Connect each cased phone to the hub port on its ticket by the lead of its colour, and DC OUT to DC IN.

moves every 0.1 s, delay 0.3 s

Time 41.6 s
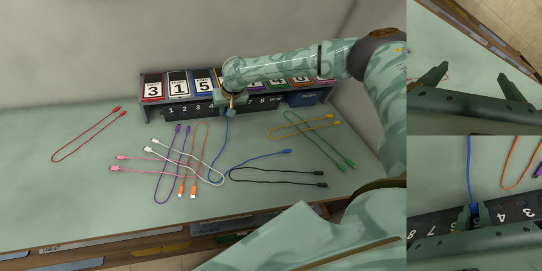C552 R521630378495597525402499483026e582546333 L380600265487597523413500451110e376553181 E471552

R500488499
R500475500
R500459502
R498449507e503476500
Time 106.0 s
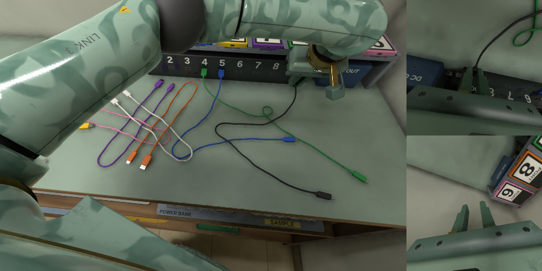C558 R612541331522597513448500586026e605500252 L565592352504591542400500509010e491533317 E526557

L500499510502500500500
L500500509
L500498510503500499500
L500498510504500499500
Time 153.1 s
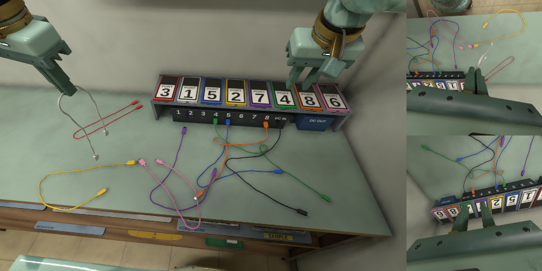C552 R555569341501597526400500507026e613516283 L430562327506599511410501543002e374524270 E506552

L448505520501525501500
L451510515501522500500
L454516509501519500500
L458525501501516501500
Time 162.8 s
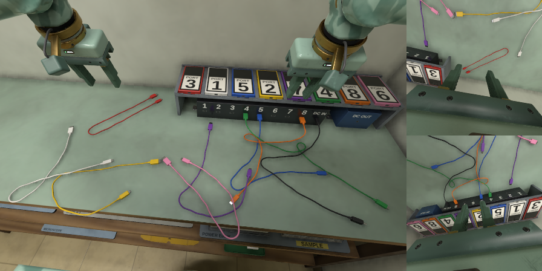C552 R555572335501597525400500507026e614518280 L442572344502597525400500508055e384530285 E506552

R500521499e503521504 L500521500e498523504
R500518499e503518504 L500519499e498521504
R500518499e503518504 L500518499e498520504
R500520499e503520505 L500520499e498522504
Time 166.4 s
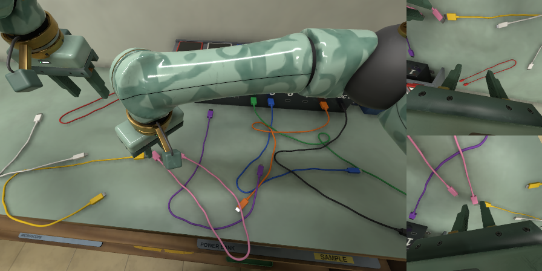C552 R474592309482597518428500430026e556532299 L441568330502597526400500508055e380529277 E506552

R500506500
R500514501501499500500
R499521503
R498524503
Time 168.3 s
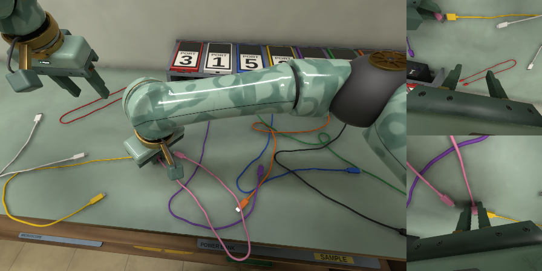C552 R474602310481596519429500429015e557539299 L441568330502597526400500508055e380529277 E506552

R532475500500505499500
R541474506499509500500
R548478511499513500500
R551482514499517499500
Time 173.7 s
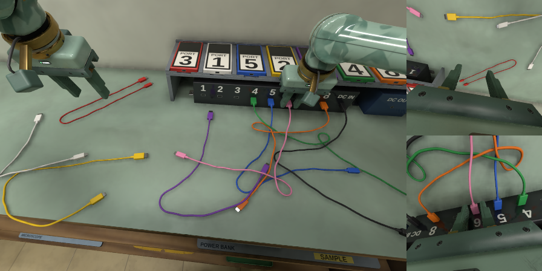C552 R562594352502597525400500508026e609533284 L441568330502597526400500508055e380529277 E506552

R483480486500495500500
R472475479500489500500
R461477474500482500500
R453482472500475500500
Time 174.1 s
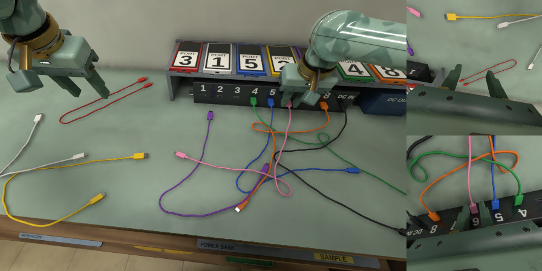C552 R560591350501597525400500506022e609530284 L441568330502597526400500508055e380529277 E506552

R449487471500469500500
R448492471500466500500
R447496471500465500500
R446499471500465500500
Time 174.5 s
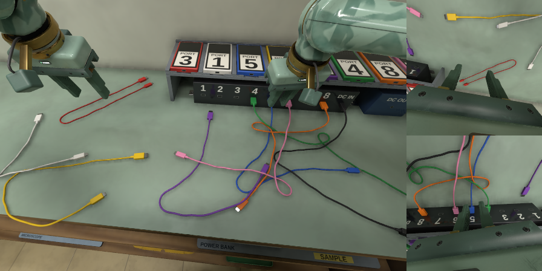C552 R542582338494597525403500475022e606526286 L441568330502597526400500508055e380529277 E506552

R446503472500467500500
R447506473500470501500
R449510474500475501500
R452515477500482500500
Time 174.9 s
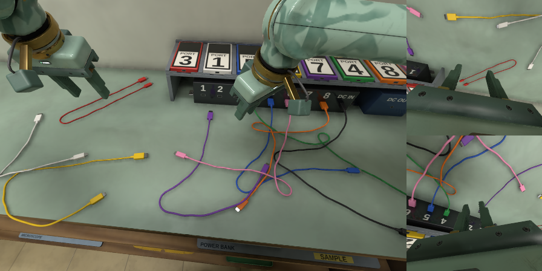C552 R519580325483597518429501429022e595528292 L441568330502597526400500508055e380529277 E506552

R460518483500489500500
R471518488500495501500
R484514494
R493509498
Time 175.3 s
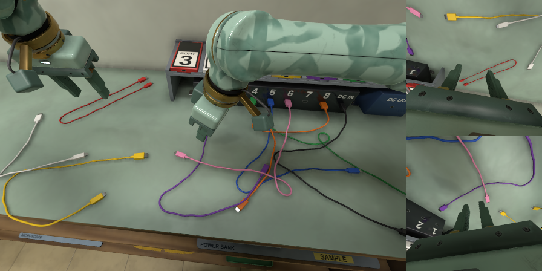C552 R495587313477597511459501409022e580533297 L441568330502597526400500508055e380529277 E506552

R497504499500500500500
hold
hold
R501499500
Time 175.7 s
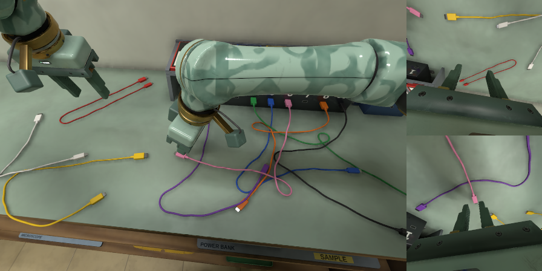C552 R490592312477597510460500409022e575536298 L441568330502597526400500508055e380529277 E506552

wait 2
R499506500500499500500
R498514501
R496520502500499501500
R495523502
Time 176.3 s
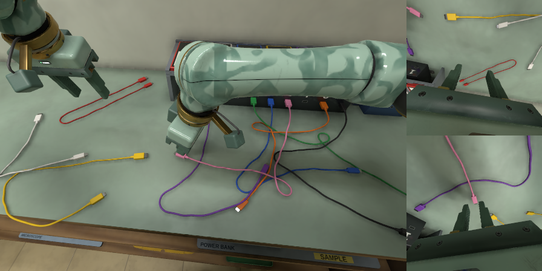C552 R490592312477597511460500408022e575537298 L441568330502597526400500508055e380529277 E506552

R496518501
R497510501500500500500
R499504500
hold
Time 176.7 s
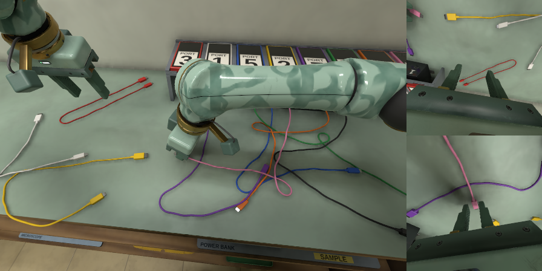C552 R489601313476597510461500408022e574543298 L441568330502597526400500508055e380529277 E506552

hold
R500501500500500500478
hold
hold
hold
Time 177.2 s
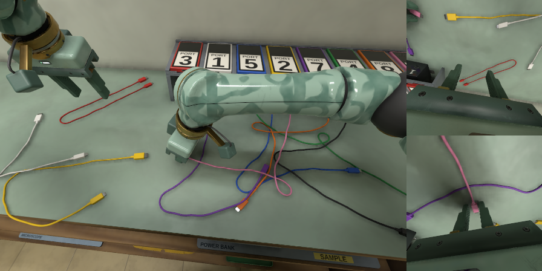C552 R488602313476597510461500408011e573544298 L441568330502597526400500508055e380529277 E506552

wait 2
R505496499
R512490499
R524481499500501500500
R537476500500503500500
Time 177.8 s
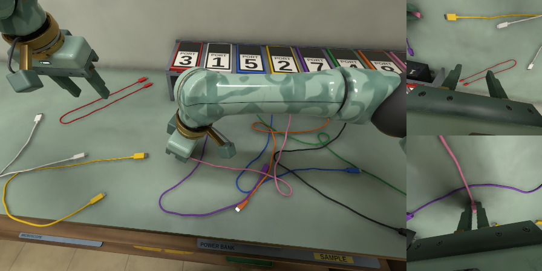C552 R490601313476597510461500408011e574544298 L441568330502597526400500508055e380529277 E506552

R548477501500507500500
R554480502499510500500
R556482503499513500500
R557484503500515500500
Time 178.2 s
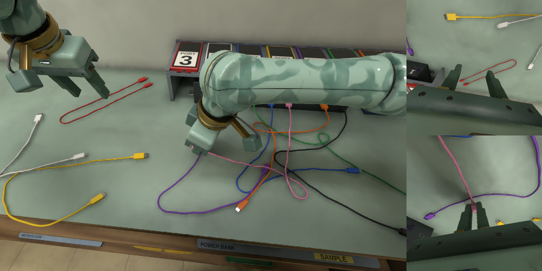C552 R504593314476596512456500410011e589537295 L441568330502597526400500508055e380529277 E506552

R558486504500516499500
R559487505500516499500
R559488505500517500500
R560489505500518500500
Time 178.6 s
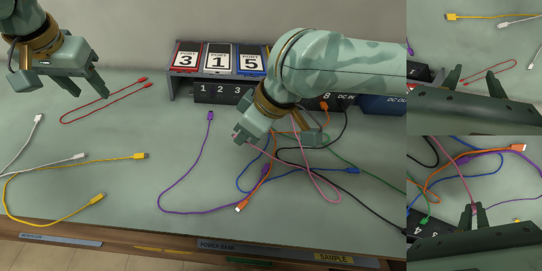C552 R529586316478596517438500422011e610532284 L441568330502597526400500508055e380529277 E506552

R560489505500518500500
R559490505500518500500
R559491506500518499500
R559492507500518499500
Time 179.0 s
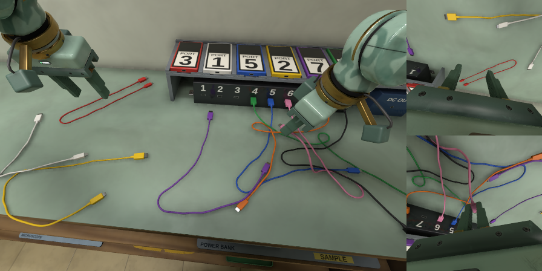C552 R555581319483596522420499441011e626530268 L441568330502597526400500508055e380529277 E506552

R560493507500518500500
R560493507501518500500
R559493508501517500500
R558493509500516499500
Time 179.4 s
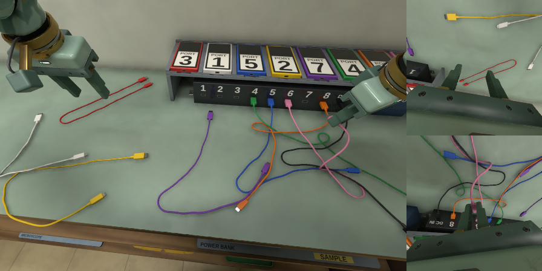C552 R581578322489596526406499465011e634531253 L441568330502597526400500508055e380529277 E506552

R558494509500515499500
R559494510501515499500
R558495511501513499500
R557496513501511499500
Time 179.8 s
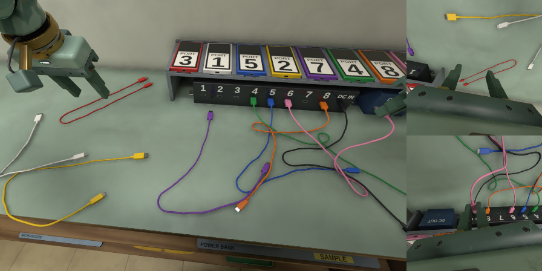C552 R607575327496596528401499489011e637532245 L441568330502597526400500508055e380529277 E506552

R555498515501508499500
R552499517500505499500
R542501519
R530502519e492495521
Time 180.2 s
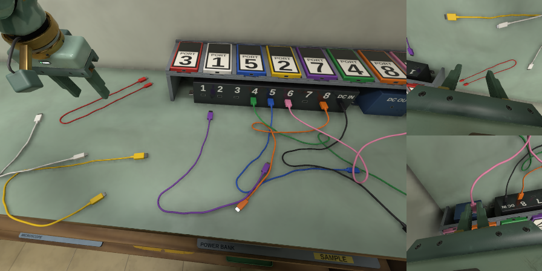C552 R635574334501596529400499507011e637533245 L441568330502597526400500508055e380529277 E506552

R517502514501500499500e494496517
R507501509
R502500505
hold
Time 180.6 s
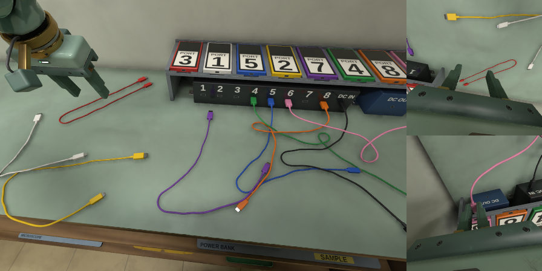C552 R646574340501596529400499508011e634531253 L441568330502597526400500508055e380529277 E506552

hold
hold
hold
hold
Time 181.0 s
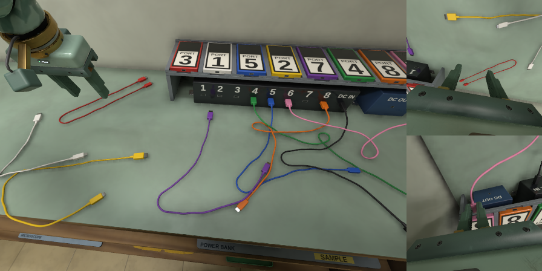C552 R647574342502596529400500508011e633531255 L441568330502597526400500508055e380529277 E506552

R500500502501500500500
R500501505
R500501507502500499500
R501500509502501499500
R501500509502501500500
R501500509502500500500
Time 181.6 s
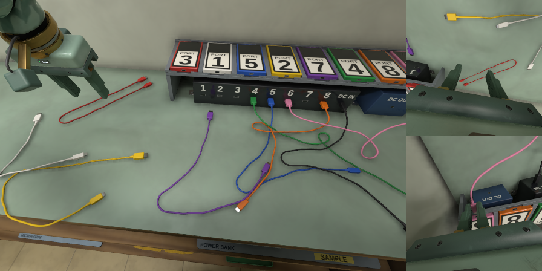C552 R647575343502595530400500508011e633532256 L441568330502597526400500508055e380529277 E506552

R501499509502500499500
R501499508502500499500
R501499509504500499500
R501500509505500500500
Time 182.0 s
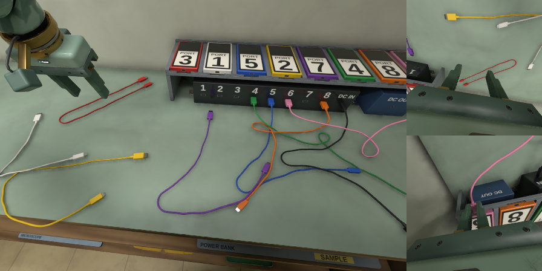C552 R647575347503595533400500508011e631532259 L441568330502597526400500508055e380529277 E506552

R501499507503500500500
R501498507500501500500
R500498503498501500500
R500498500499500500500
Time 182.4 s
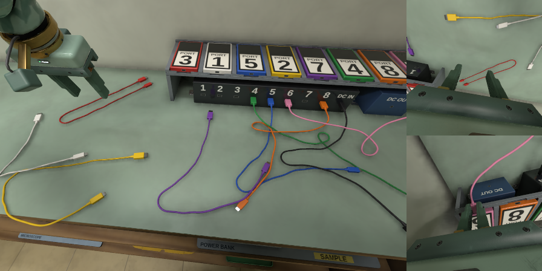C552 R648575349503594535400500508011e631532260 L441568330502597526400500508055e380529278 E506552

R500499500500500500500
hold
hold
R499499498
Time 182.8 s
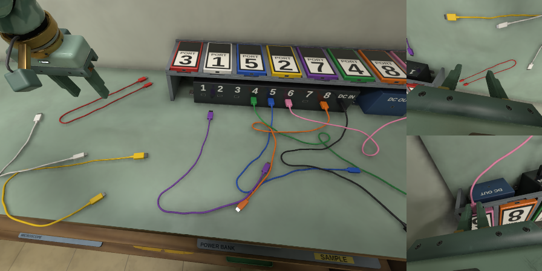C552 R647575348503595531400500508011e630532261 L441568330502597526400500508055e380529277 E506552

R499499496
R500499496
hold
hold
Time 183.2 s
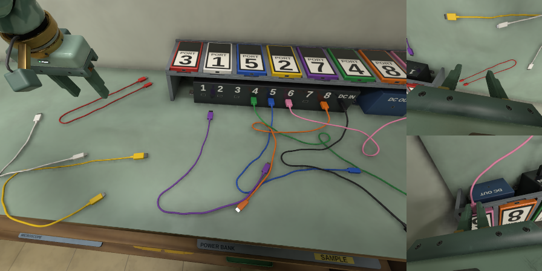C552 R647575347503595531400500508011e631532260 L441568330502597526400500508055e380529277 E506552

R500499497499500500514
hold
hold
hold
R497497499
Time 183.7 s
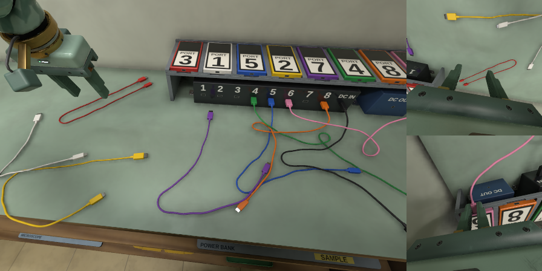C552 R647575347503595531400500508025e631532259 L441568330502597526400500508055e380529277 E506552

R493493497
R484488495
R470484494
R457484494
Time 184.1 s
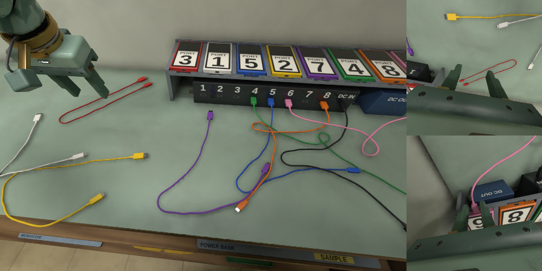C552 R646574347503595531400500508025e631531259 L441568330502597526400500508055e380529277 E506552

R449489495
R445494496
R443498497499500500500e496491505
R442500498
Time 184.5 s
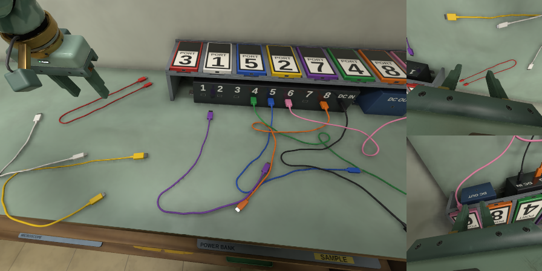C552 R632568344503595531400500508025e633529256 L441568330502597526400500508055e380529277 E506552

R441501498499500501500
R442503498498499501500
R443504499
R443505500499500501500
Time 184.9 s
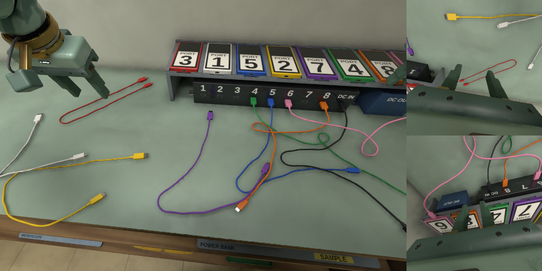C552 R603568343503595530400501509025e630526260 L441568330502597526400500508055e380529277 E506552

R443505500
R443506500499500501500
R443508500
R443509500
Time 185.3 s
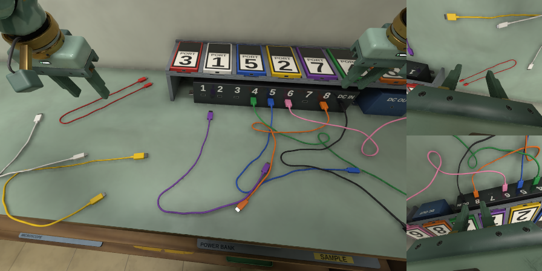C552 R581570342503596528400500509025e622524270 L441568330502597526400500508055e380529277 E506552

R444509500499500500500
R444509501
R445510501
R445512501500499501500
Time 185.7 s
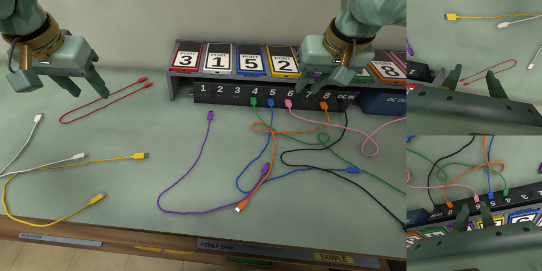C552 R556574342503596527400500509025e609521283 L441568330502597526400500508055e380529277 E506552

R445514502
R447515503500500501500
R449517503
R456519503
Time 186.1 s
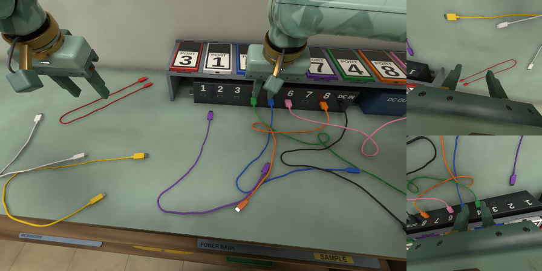C552 R531579342503597526400501508025e590522293 L441568330502597526400500508055e380529277 E506552

R466519504
R479516504
R490510503
R497505502
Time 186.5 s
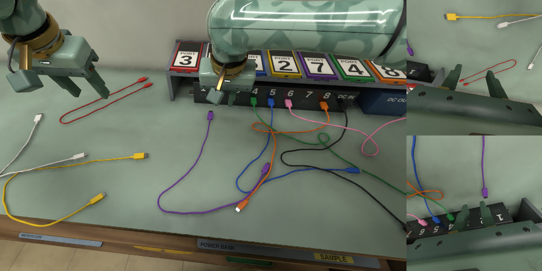C552 R510587343502597526400500509025e572526298 L441568330502597526400500508055e380529277 E506552

hold
hold
hold
R500506501
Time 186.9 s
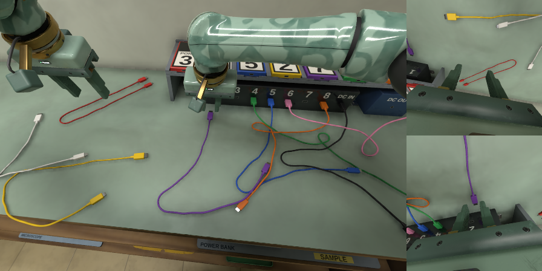C552 R506592344502597526400500508025e569529299 L441568330502597526400500508055e380529277 E506552

R500514503499501500500
R501520505
R502523505500501500500
R502518504
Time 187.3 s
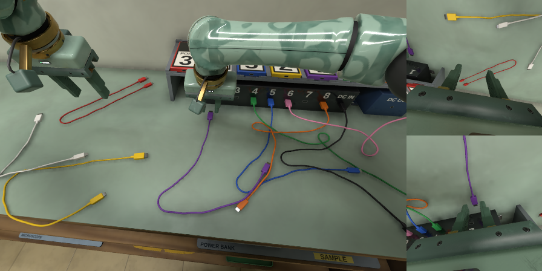C552 R506596345502597525400500509025e569531299 L441568330502597526400500508055e380529277 E506552

R501511502
hold
hold
hold
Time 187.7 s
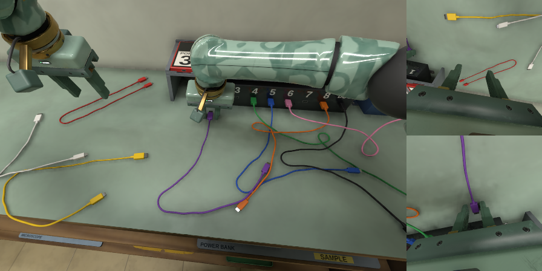C552 R506602347502597525401500510025e568536299 L441568330502597526400500508055e380529277 E506552

R500502500500500500475
hold
hold
hold
hold
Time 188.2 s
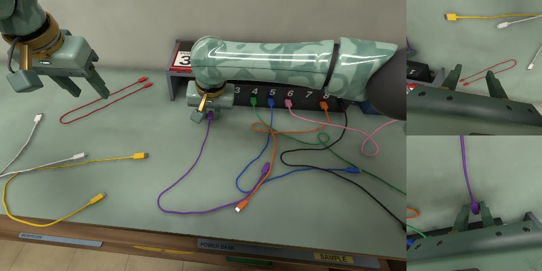C552 R506602347503597525401500510015e568536299 L441568330502597526400500508055e380529278 E506552

hold
R501497498
R505490495
R515479492
R525472489
R536473487 L500499499
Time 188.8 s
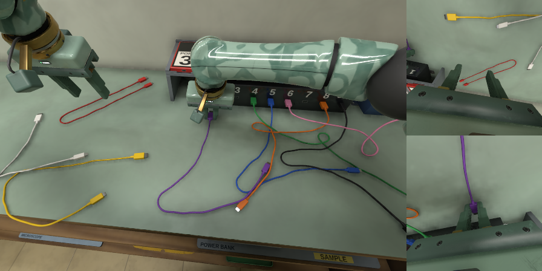C552 R507601346502597525400500510015e569535299 L441568330502597526400500508055e380529277 E506552

R545476487499499499500
R550481489
R552486490
R554490492499500500500
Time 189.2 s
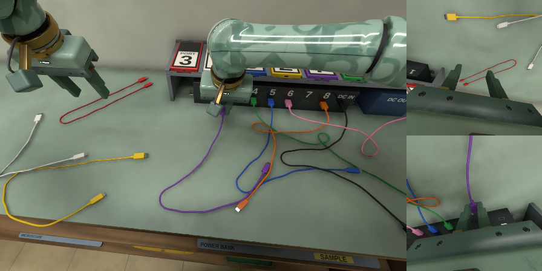C552 R522590341502597526400500509015e585527295 L441568330502597526400500508055e380529277 E506552

R555493494498499500500
R555498496
R554502499
R551507504
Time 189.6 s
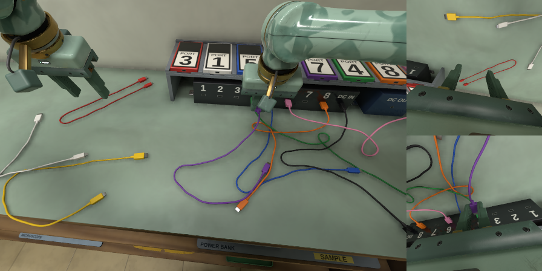C552 R542585339502597525400500509015e605525286 L441568330502597526400500508055e380529277 E506552

R546512508
R535515512
R523514513
R512510510
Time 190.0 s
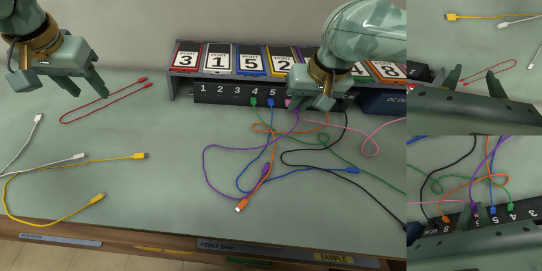C552 R565587340502597524400500508015e618530276 L441568330502597526400500508055e380529277 E506552

R505506506
hold
R500500500
hold
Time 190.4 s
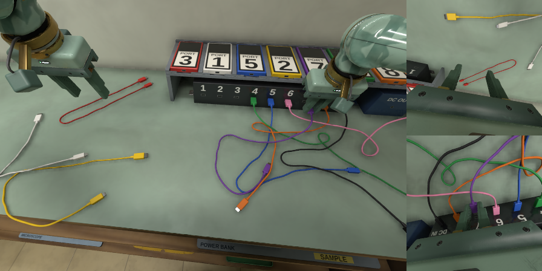C552 R574593345502597524400500508015e619534276 L441568330502597526400500508055e380529277 E506552

hold
R500500502
R500501505501499500500
R500502508
R500502509502500500500
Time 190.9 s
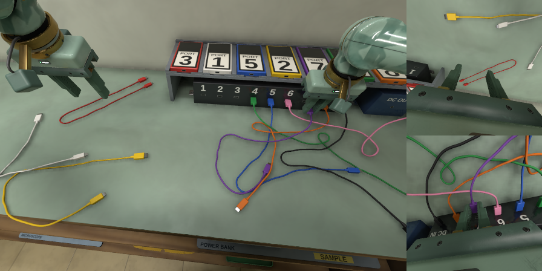C552 R574594346502597524400500508015e618534276 L441568330502597526400500508055e380529277 E506552

R501501510
R501500510502500500500
R501499509502500500500
R501500510503500500500
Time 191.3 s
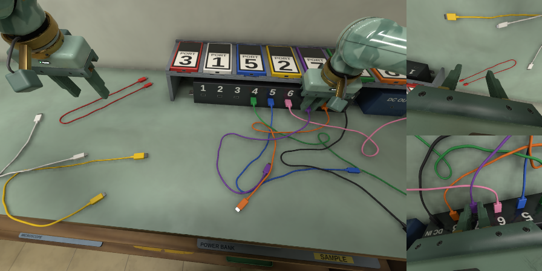C552 R575595350502597526400500507015e617535278 L441568330502597526400500508055e380529277 E506552

R501500511504500499500
R501500510505500499500
R501500509503500500500
R501499508500500501500
